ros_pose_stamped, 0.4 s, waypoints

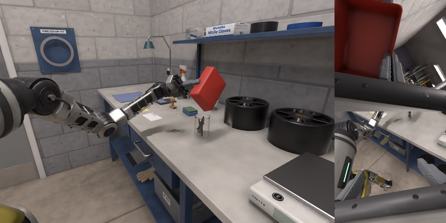R 288 -47 1266, -11 81 -58, 99 13 -1, 110. L 409 619 1160, 91 -30 28, -40 -51 76, 2. Camera 480 -103 1287, -25 91 -33, 96 26 -2
right_pose: {position: {x: 0.2882, y: -0.0474, z: 1.2663}, orientation: {x: -0.588, y: -0.667, z: -0.299, w: 0.346}}
right_gripper: {position: 0.1100}
left_pose: {position: {x: 0.4087, y: 0.6188, z: 1.1603}, orientation: {x: 0.573, y: 0.175, z: 0.653, w: 0.463}}
left_gripper: {position: 0.0019}

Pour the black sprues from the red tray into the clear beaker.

right_pose: {position: {x: 0.2882, y: -0.0475, z: 1.2663}, orientation: {x: -0.588, y: -0.667, z: -0.299, w: 0.346}}
left_pose: {position: {x: 0.3986, y: 0.5513, z: 1.1736}, orientation: {x: 0.634, y: 0.164, z: 0.625, w: 0.425}}
left_gripper: {position: 0.0000}
